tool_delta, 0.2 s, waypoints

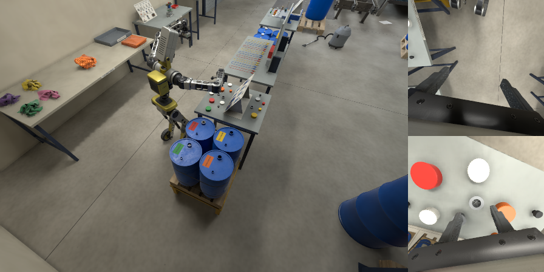R 175 1177 1516, 0 100 0, -13 0 99, 60. L -186 871 1873, 0 100 0, -74 0 67, 110. Base. Camera 1257, 1 80 60, 100 -1 0

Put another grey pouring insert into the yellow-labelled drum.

R502502518500500500500 L500500500
